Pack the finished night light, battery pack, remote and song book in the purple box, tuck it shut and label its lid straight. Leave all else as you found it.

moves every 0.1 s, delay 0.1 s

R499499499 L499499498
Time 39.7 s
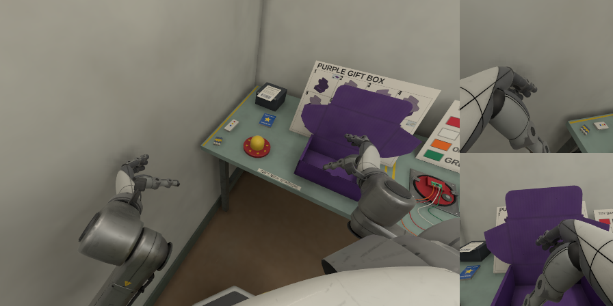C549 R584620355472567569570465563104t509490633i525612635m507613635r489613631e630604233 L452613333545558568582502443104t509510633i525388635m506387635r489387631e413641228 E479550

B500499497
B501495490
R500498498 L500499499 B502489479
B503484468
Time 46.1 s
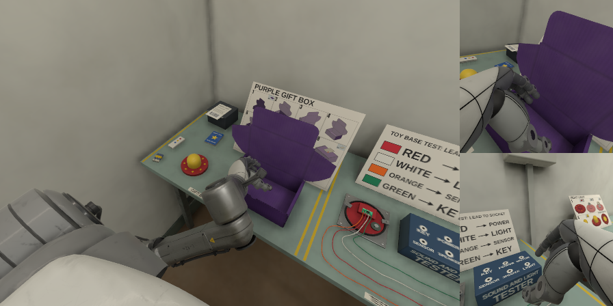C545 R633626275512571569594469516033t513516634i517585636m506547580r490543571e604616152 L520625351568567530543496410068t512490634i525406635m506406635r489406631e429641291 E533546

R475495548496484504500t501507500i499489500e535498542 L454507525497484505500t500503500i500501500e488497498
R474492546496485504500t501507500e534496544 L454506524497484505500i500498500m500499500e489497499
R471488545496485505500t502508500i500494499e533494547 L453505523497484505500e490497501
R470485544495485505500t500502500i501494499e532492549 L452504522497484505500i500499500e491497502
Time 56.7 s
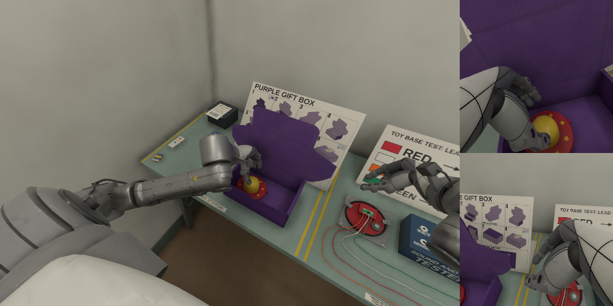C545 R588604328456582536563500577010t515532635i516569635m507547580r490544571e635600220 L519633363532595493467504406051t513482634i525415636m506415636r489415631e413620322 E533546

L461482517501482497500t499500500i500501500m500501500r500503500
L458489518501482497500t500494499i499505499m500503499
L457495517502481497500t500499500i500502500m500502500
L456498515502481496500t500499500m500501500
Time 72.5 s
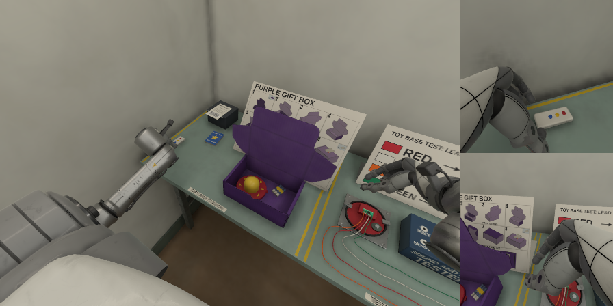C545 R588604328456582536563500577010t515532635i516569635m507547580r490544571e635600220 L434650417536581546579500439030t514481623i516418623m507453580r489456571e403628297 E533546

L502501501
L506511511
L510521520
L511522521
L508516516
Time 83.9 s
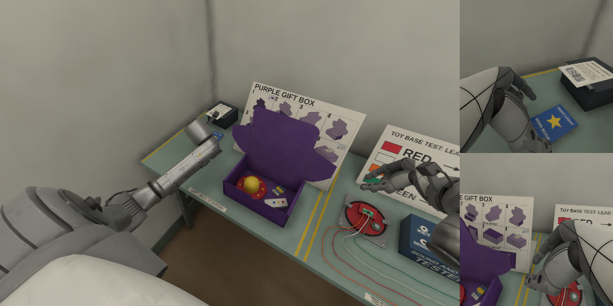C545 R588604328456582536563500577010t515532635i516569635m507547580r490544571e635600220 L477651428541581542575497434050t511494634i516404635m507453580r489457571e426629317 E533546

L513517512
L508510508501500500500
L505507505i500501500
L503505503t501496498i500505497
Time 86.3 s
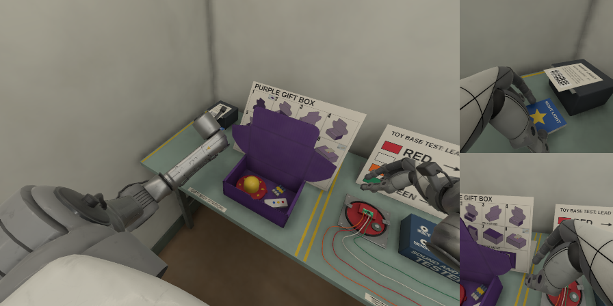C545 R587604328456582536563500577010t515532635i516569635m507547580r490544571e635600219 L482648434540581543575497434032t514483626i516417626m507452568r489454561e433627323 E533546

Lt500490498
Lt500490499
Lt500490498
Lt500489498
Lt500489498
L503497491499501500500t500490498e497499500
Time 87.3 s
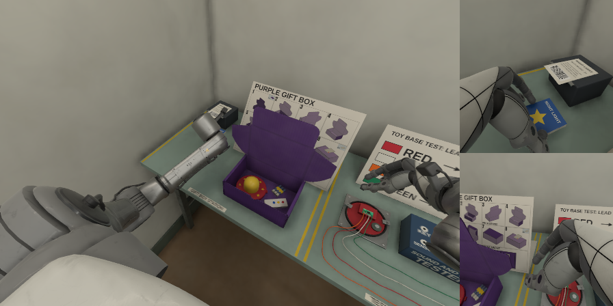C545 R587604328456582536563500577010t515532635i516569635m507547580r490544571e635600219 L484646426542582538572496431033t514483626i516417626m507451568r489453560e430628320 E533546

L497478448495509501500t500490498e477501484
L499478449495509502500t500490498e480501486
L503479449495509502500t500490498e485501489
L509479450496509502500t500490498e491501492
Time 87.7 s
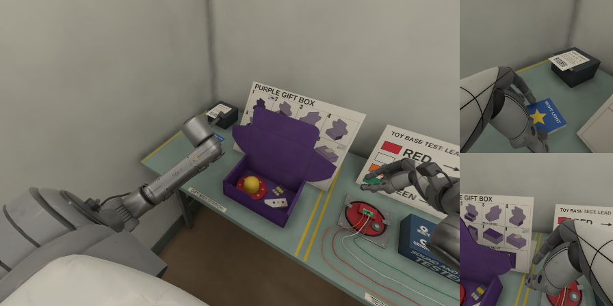C545 R588604328456582536563500577010t515532635i516569635m507547580r490544571e635600219 L483638405544585529564493423033t514483626i516417626m507451568r489453560e421630313 E533546

L516479451497510502500t500490498e498502495
L523481453497510502500t500490498i502510497e506502500
L529484455498510502500t500490499e513503504
L535489459499510502500t500490499e519504505
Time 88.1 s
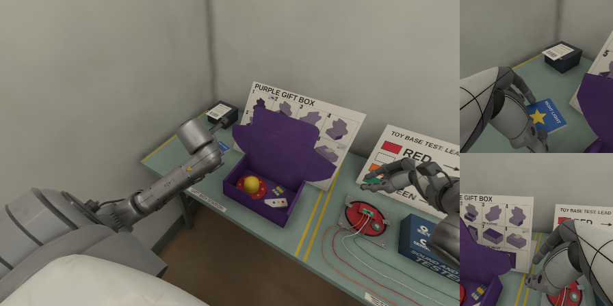C545 R588604328456582536563500577010t515532635i516569635m507547580r490544571e635600220 L491630383544588519553492415033t514483626i517417626m507451568r489453560e420631310 E533546

L540495462499510502500t500490498i501510497e524506506
L544501465500510502500t500489498e527507504
L546508468501510502500t500489498e528508502
L547512471501510501500t500489498e527507499
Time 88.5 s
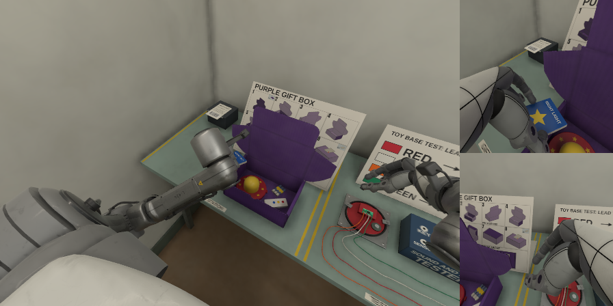C545 R588604328456582536563500577010t515532635i516569635m507547580r490544571e635600220 L507628368544589514541494409033t514483626i517418626m507451568r489453560e430634311 E533546

L547516474501509500500t500489498e525507498
L546519476502509500500t500489498
L546520477502508500500t500489498
L545521478502505500500t500489498e527507493
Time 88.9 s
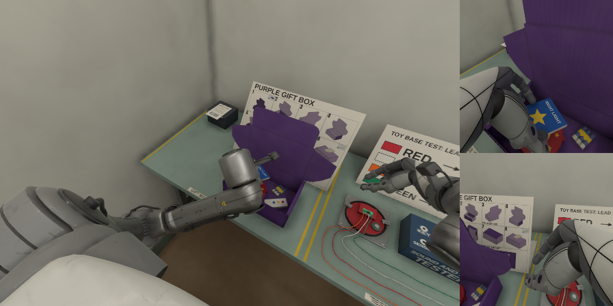C545 R587604328456582536563500577010t515532635i516569635m507547580r490544571e635600220 L524635359544589511531496405033t514483626i517418626m507451568r489453560e437636310 E533546

L543524479t500489498e528507492
L533526484500501499500t500489498
L517528491t500489498
L504526496t500489498
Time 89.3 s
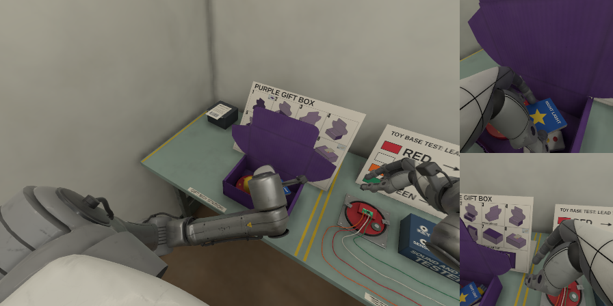C545 R587604328456582536563500577010t515532635i516569635m507547580r490544571e634600220 L541645351544589511527498404033t514483626i517418626m507451568r489453560e448639307 E533546

L498521499t500489498
L498515500t500489498
L498511500t500489498e494500500
L498505499t500494499i500505499
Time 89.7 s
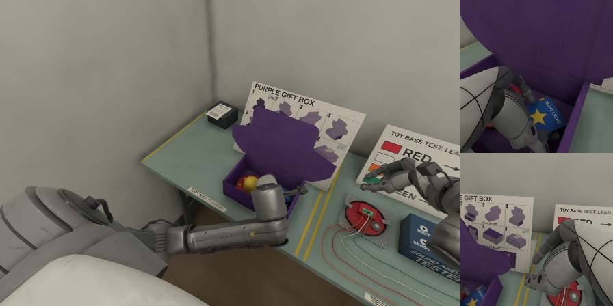C545 R587604328456582536563500577010t515532635i516569635m507547580r490544571e635600220 L543654350544589510526498404033t514483626i517418626m507451568r489453560e446640303 E533546

L498499499t500500501i500501500
L498496499t500501501i500499501
L499496500
Lt499502502i500497503m500500501r500501501
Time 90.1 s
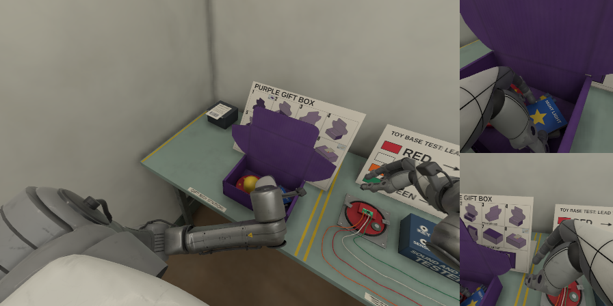C545 R587604328456582536563500577010t515532635i516569635m507547580r490544571e635600220 L542655350545589510526498404033t514484627i517417626m507451568r489453560e445640303 E533546

Lt499505504i500493506m500501506r500502505
Lt498510506i500494506r500501506
Lt499505504i500494505m500500506r500501506
Lt499506502i499496502m500500506r500501506
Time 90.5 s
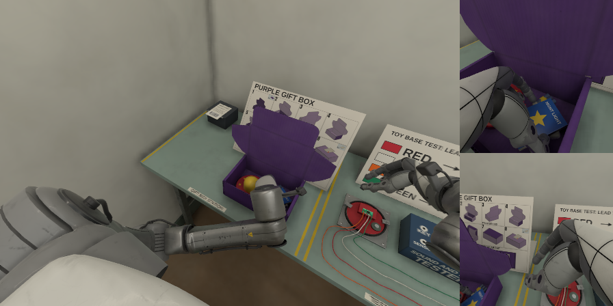C545 R587604328456582536563500577010t515532635i516569635m507547580r490544571e635600220 L542654350544589510526498404042t512489631i517411632m507452573r489455565e445640303 E533546

L498500500t500499500m500501506
Lr500501503
hold
hold
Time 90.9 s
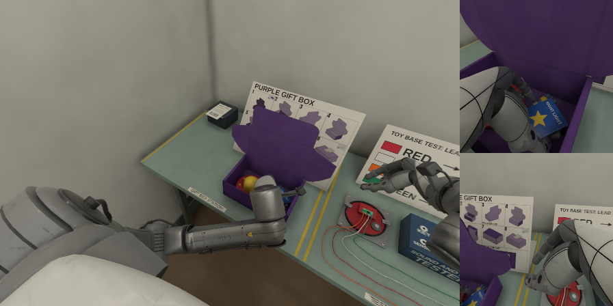C545 R587604328456582536563500577010t515532635i516569635m507547580r490544571e635600220 L542655350545589510526498404045t512491633i516407634m507453580r489456571e445640303 E533546

R487491510501498498500 L499482499504504498500
R475482520501496496500 L496465500507508496500e489494512
R466472525501496495500 L483459506508509495500e474489515
R464465525500497494500 L469464513507509495500e458486514
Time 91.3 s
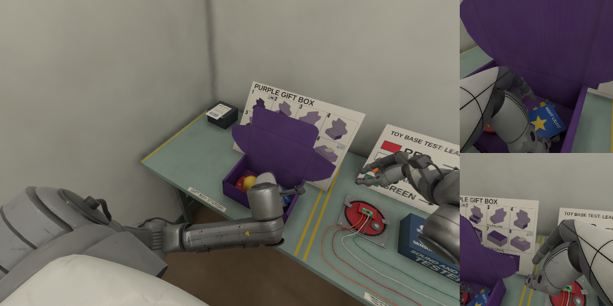C545 R581599334457583535561497580010t515532635i516569635m507547580r490544571e632597233 L541646351548587512519503402045t512491632i516407634m507453580r489457571e440638307 E533546

R463461524500497494500 L458470518507509494500e444482510
R462461524500497494500 L452476521506508495500e436477507
R462463525500498495500 L450478523504507496500e435471506
R462467528500499495500 L452477525503506496500e439466505
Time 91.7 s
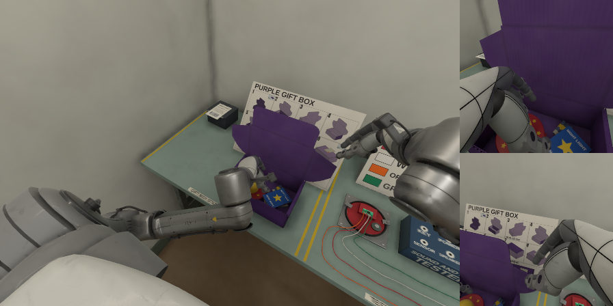C545 R569586342462586534557493582010t515532635i516569635m507547580r490544571e629589250 L527635357555583514509510401045t512491632i516407634m507453580r489457571e422632309 E533546

R461474532500499494500 L454476528502505496500e444463506
R461480536500499494500 L456475530500504497500e449459507
R463488540500500495500 L459474532499503499500e456456510
R466495541501501496500 L461473533498502500500e463453512
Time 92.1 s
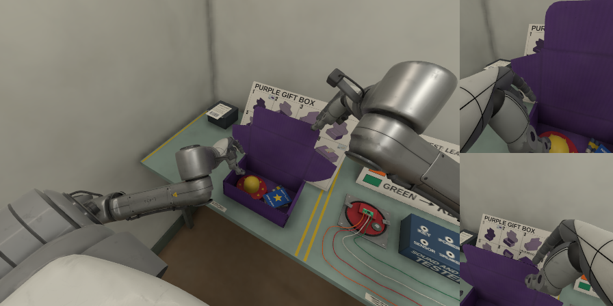C545 R552575358469589532555489583010t515532635i516569635m507547580r490544571e614575276 L506624370560580510501511401045t512491632i516407634m507453580r489457571e394612313 E533546

R473503534501501497500 L465473536497501500500e469452515
R481508525501501498500 L468472539496500501500e476450518
R491507513501501499500 L471472541495499502500e483448521
R498502504 L474471541494498502500
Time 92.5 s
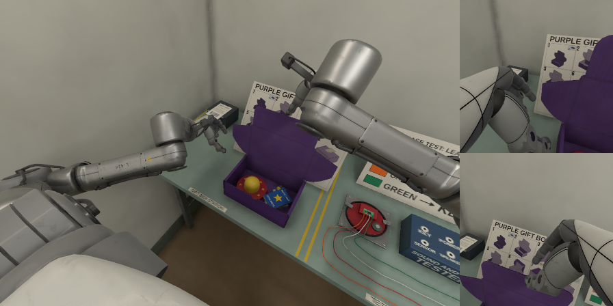C545 R542576370473591532555487582010t515532635i516569635m507547580r490544571e606572283 L494615383560580505500507400045t512491632i516407634m507453580r489457571e385596317 E533546

L475473535495498502500
L477476526
L485485513
hold
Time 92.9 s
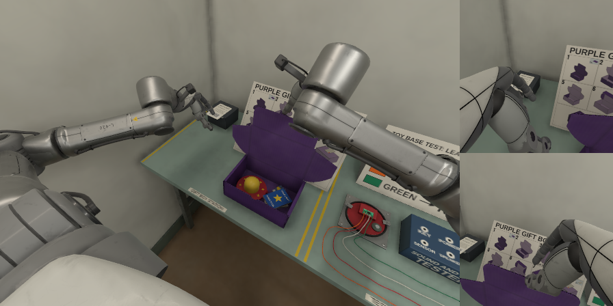C545 R541577372474591533556486582010t515532635i516569635m507547580r490544571e604572284 L483605398558582501501500400045t512491632i516407634m507453580r489457571e380578323 E533546

hold
L501500499
hold
hold
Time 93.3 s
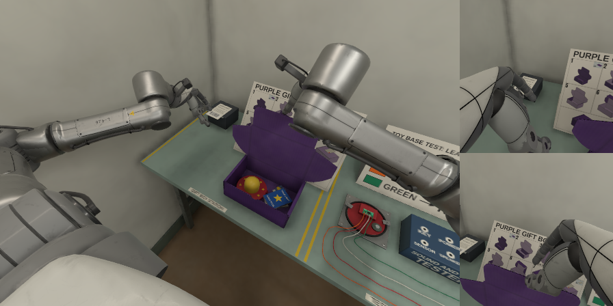C545 R541577372474591533556486582010t515532635i516569635m507547580r490544571e605572284 L482604399558582501501500400045t512491632i516407634m507453580r489457571e380577323 E533546

R501499497
R501498496 L501499498
R501498497
hold
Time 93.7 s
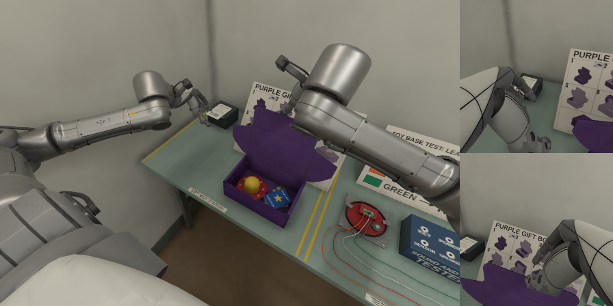C545 R541577371474591533556486582010t515532635i516569635m507547580r490544571e605572284 L482604399558582501501500400045t512491632i516407634m507453580r489457571e380577323 E533546

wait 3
Lt499504501i500496501
Lt498510502i500489502
Lt497515501i500485501
Lt498513500i501487499
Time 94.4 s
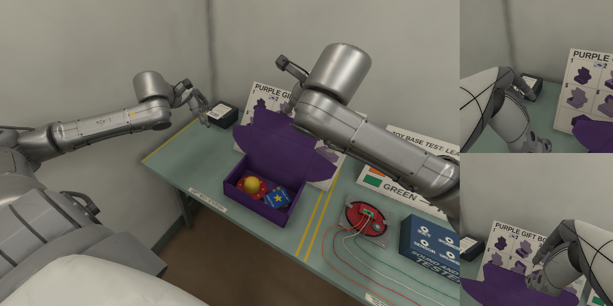C545 R541577371474591533556486582010t515532635i516569635m507547580r490544571e605572284 L482604399558582501502500400057t511498634i516398636m507453580r489457571e380577323 E533546

Lt499509499
hold
hold
hold
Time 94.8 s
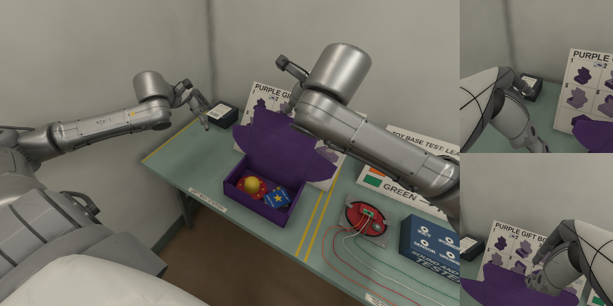C545 R541577371474591533556486582010t515532635i516569635m507547580r490544571e605572284 L482604399558582501502500400071t509510633i517392636m507453580r489457571e380577323 E533546

R500509498500499500500 Lt500498501i499500500
R499519498 Lt501494501i500503500
R499522498 Lt502491501i500507500
R500519498t501503500i500498500 Lt502490500i500509499
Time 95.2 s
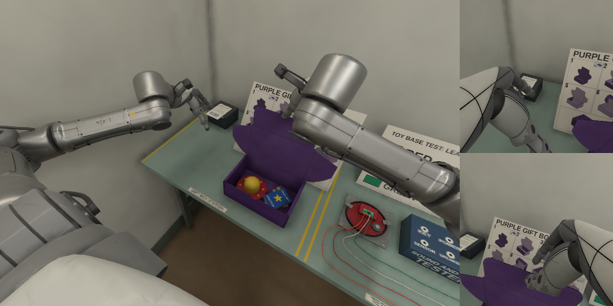C545 R541583371473591533555486582010t515532635i516569635m507547580r490544571e605576282 L482604399558582501502500400064t509505635i517397636m507453580r489457571e380577323 E533546

R500513498t501507500i500495500 Li500509499
R500509498 Lt501495499i500509500
R500504498t501506500i501495500 Lt501494500i500510500
Rt501505500i501495500 Lt502491500i500511500
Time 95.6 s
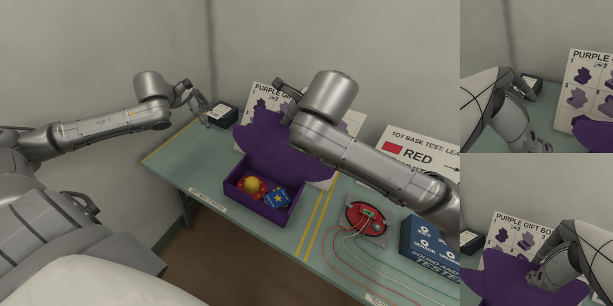C545 R541587371473591533555486582002t516538635i517565636m507547580r490544571e605579281 L482604399558582501502500400051t511497634i517407635m507453580r489457571e380577323 E533546

Rt501505500i501495500 Lt502490500i500511500
Rt501505500i500495500 Lt502489500i500511500
Rt501505500i500494500 Lt502489500i500511500
R500499497502500499500t500501500i500497500 Lt502491500i500511500
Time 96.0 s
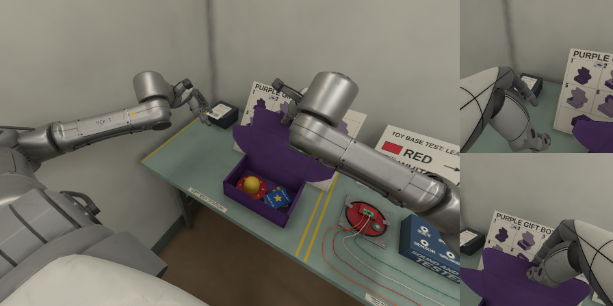C545 R541587371473591533555486582000t517543635i517560636m507547580r490544571e605579281 L482604399558582501502500400031t513485634i517421635m507453580r489457571e380577323 E533546

R496500492507500495500t501508497i502492497m500500499r500500499 Lt501492500i499505500
R492502486512500492500t502515494i503485493m500500496r500500497e502506496 Lt501492500i499504500
R489504482515500490500t502522491i503484492 Lt502491500i500502500
R489505482516500489500t502521492m500500497r500500497 Lt500498500i501506499
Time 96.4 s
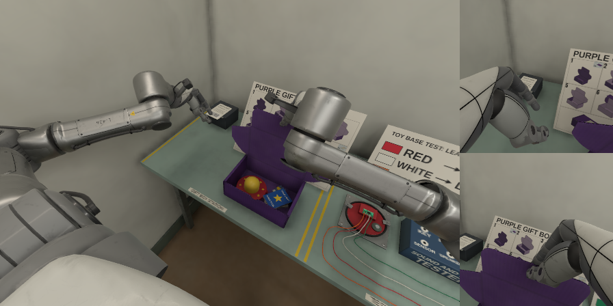C545 R539588368480588543554473580000t517544635i518557636m507547578r490544569e605581280 L482604399558582501501500400017t515474634i516429636m507453580r489457571e380577323 E533546

R489507482517499489500t502520493i503480492m500500497r500500497 Li500501500
R490509483517499489500t502518493m500500497r500500497 Lt500499500
R490511484516500490500t501517494m500500497r500500497e498512496 Li500501500
R491514486516500489500t501515494i500477490m500500497r500501497e497510497 Lt501490498i502509497m500500498r500500498
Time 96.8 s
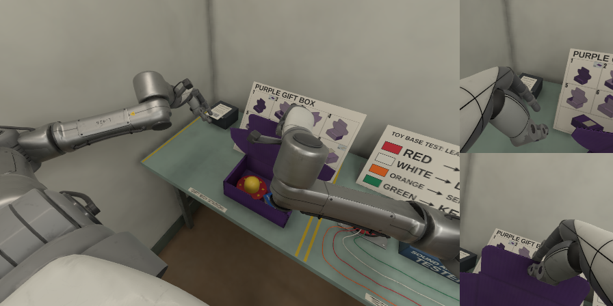C545 R535590363493577563547446570000t518548634i521561637m507547574r490544566e605586278 L482604400558582501501501400014t515472634i516431636m507453580r489457571e380577323 E533546

R492517488516500489500t501514494m500500497r500501497e497511496 Lt500498500i500499500m500500501r500500501
R493520490515500489500t501514495m500500497r500501497e496512496 Lr500500501
R494522491515500489500t501512495m500500497e495512496
R495524493515500489500t501514494m500501498r499501498e495512496
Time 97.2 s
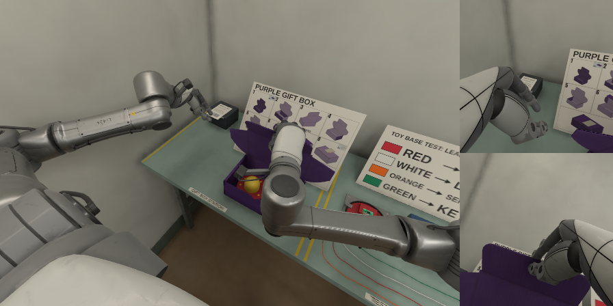C545 R532594358505558581536423553000t519550633i523563637m507547570r490545561e604591277 L482604400558582501502501400010t515469634i517431635m507453581r489457571e380577324 E533546

R496524495515499489500t501514494m500501498e495511497
R497523496515499489500t501515493i498476490m500501499r500502499e494510498
R498522497515500489500t501516493e493508500 L500498498
R498522497516500489500t502517493r500501500e491507501
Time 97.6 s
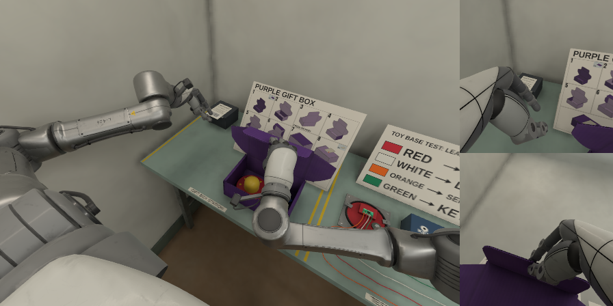C545 R531602356513537592523409533000t518548634i527561637m507548568r489547560e601595276 L482604400558582501502501400011t515469634i517431635m507453581r489456572e380577324 E533546

R498521499516499489500t502517493i494478491
R499519500514499489500
R500513500509500493500t503519492
R501506500503500497500
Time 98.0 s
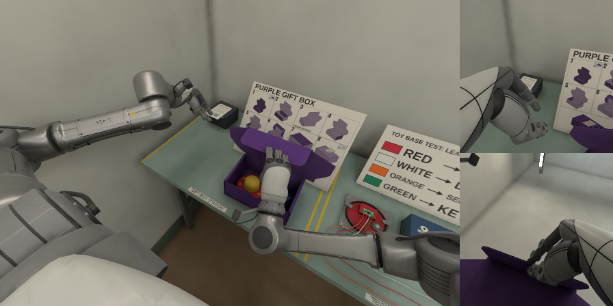C545 R530608356516515597510402514000t518547634i525561637m507548568r489547560e598598276 L482604400557582501502500400011t515469634i517431635m507453581r489456572e380577323 E533546

hold
hold
R500492499493500504500t503515494i496483493 L513498498501507498500
R500483499486500508500t501505498i498494498e508492500 L526497497503515496500
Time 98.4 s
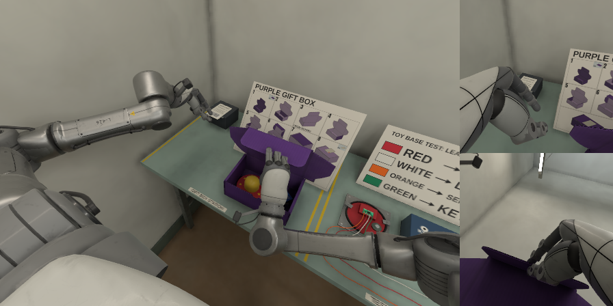C545 R530607356515518597512402516000t518547634i523561637m507548568r489547560e598598276 L484604399558581500498501400011t515469634i517431635m507453581r489456572e380577324 E533546

R501476499483500510500t500499500i501500500e510489501 L535495496504519495500
R502475500483501511500i503501500e508491501 L535495495504519494500
R501475499484501511500t500499500e505493501 L529502495503518494500
R499475497484500511500i501500500e503493502 L520510494503517494500
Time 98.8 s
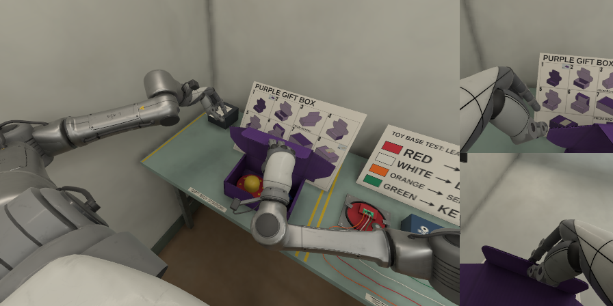C545 R531599356511543590526412539000t518545634i524563637m507548568r489547560e602594276 L497603397562577488472507404011t515469634i517431635m507453581r489456572e385577329 E533546

R497475494484500511500t500496500i499501499m500499502r500499502e501495503 L510509495502511495500
R495477491484500510500t499493500i498504499m500499505r500498505e497496505
R494478489484500510500t498489500i494507498m500498508r500497507e494497506
R496479488485501510500t499490500i496507499m500499508r500498507e492498506
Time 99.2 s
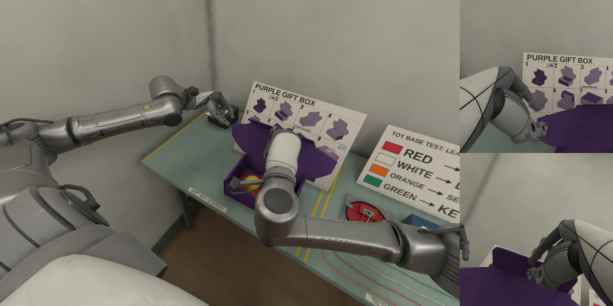C545 R529592353504561579537426556000t517540634i523565636m507547571r489545564e602592276 L500606396564575483464510407011t515469634i517431635m507453581r489456572e386577330 E533546

R509483487487503510500t499493500i496503499m500500506r500499505e498500501
R523486486489506510500i497501500m500501504r500500504e506502495
R535484483490507510500e514502490
R540482480490507510500e518501487
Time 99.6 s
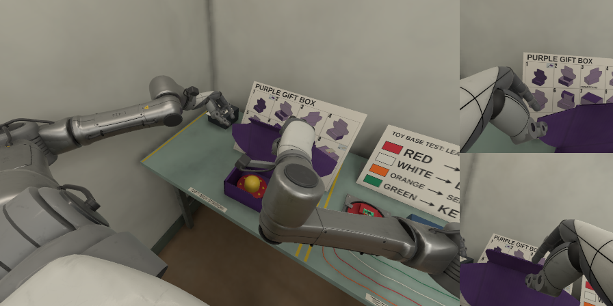C545 R534586348497575566550444566010t516532634i518570635m507547579r489544570e602592277 L500606396564575483464510407011t515469634i517431635m507453581r489456572e386577330 E533546

R545486481491506510500i499499500m500500501e523504480
R547495484492505511500e526508473
R549508490493504511500e528513464
R548518495494503512500e528516458
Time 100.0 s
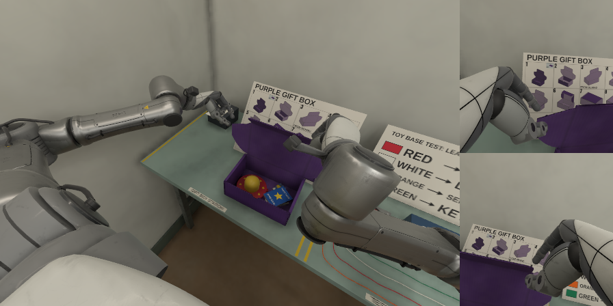C545 R552582341489582557562461568011t515532634i517570636m507547580r489544571e611594268 L500606396564575483464510407011t515469634i517431635m507453581r489456572e386577330 E533546

R547525499495502513500e526518453
R545529500497501513500e522519450
R543531501499501513500e518519449
R540532502500501513500e513518451
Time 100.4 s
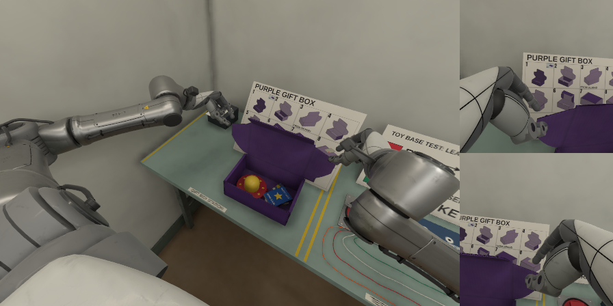C545 R570593341475582551569478569010t515532634i516570636m507547580r489544571e622602249 L500606397564575483464510407011t515469634i517431635m507453581r489456572e385577330 E533546

R527531505502500513500e504519461
R513528506503500512500
R504518504502500508500
hold
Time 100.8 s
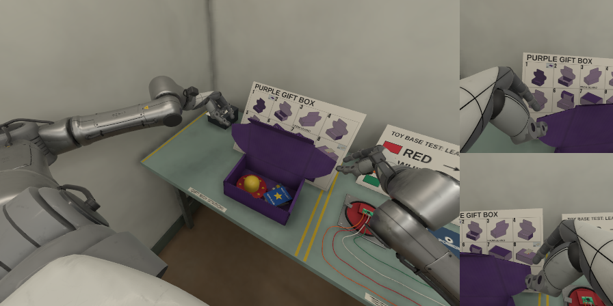C545 R579605343461576552572490569010t515532634i516570636m507547580r489544571e624609233 L499606397564575483464510407011t515469634i517431635m507453581r489456572e385577330 E533546

hold
R500499499501501500500
R500499499
hold
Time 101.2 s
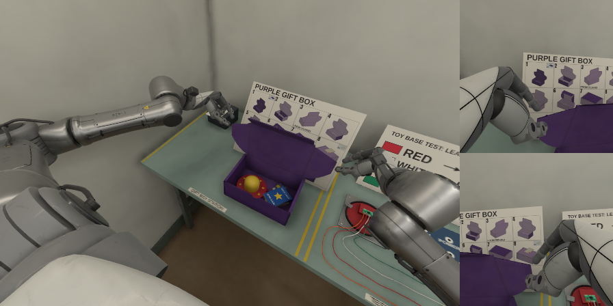C545 R579606344460575553572490568010t515532634i516570636m507547580r489544571e623611232 L500606397564575483464510407011t515469634i517431635m507453581r489456572e385577330 E533546

hold
hold
R499499499
hold
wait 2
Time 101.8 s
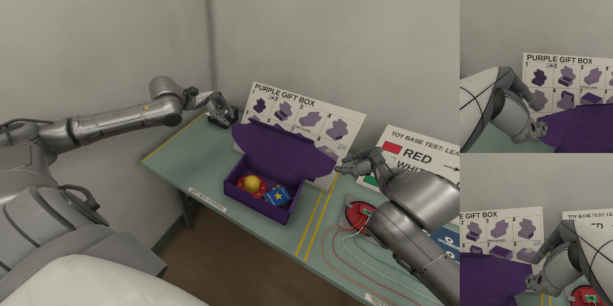C545 R578606344460575553573490568010t515532634i516570636m507547580r489544571e623611232 L500606397564575483464510407011t515469634i517431635m507453581r489456572e385577330 E533546

R506497507499498501500 L505505500498497502500
R510497515497497501500 L509511501496495503500
R505504517497497502500 L508510501496496502500
R496512513497498502500 L504505499
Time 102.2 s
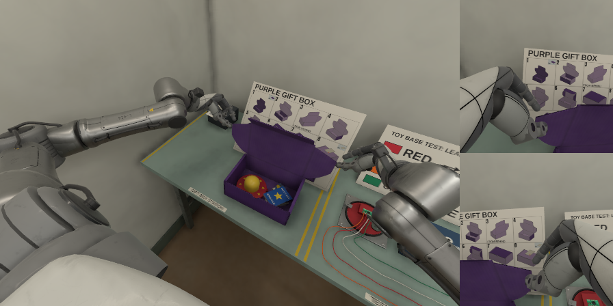C545 R581605348458576550571493570010t515532634i516570636m507547580r489544571e624609234 L502609397563576482467505406011t515469634i517431635m507453581r489456572e388580331 E533546

R489517508 L504506496
R488517506t500501500i500498500 L507510493t500499500i500502500
R491514504t501504500i501495500e492507503 L508510494t501496500i500505500
R495509503e496503502 L507508495
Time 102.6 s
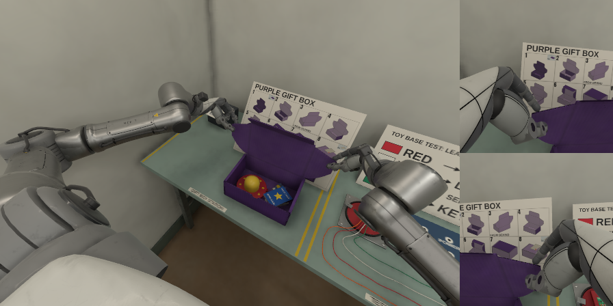C545 R576613352456576548570495571008t516533634i517568636m507547580r489544571e620611238 L504613396563576482468504405009t516468634i517432636m507453581r489456572e390585331 E533546

Rt500504500i500494500 Lt501496500i501505500
R500501499t501503500i500495500 Lt501497500i501505500
Rt500503500i500495500 Lt501497500i501505500
Rt501503500i501494500 Lt500497500i500505500
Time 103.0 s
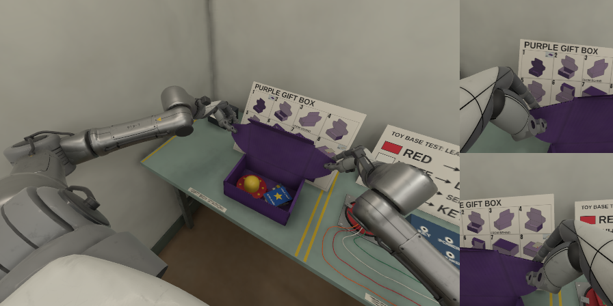C545 R576614353456576548570495571002t516537634i517562636m507547580r489544571e620612238 L505614395563576482468504405002t516464634i518438636m507453581r489456572e391587331 E533546

Rt501504501i501494500 Lt500497500i500506500
R500499498501501500500t501504500i501494499 L500499498501499500500t500497501i500505500
R498500496504506501500t501504500 L499500496502493497500t501497500
R496500494507512501500t500502499 L498500493503487494500t501496500
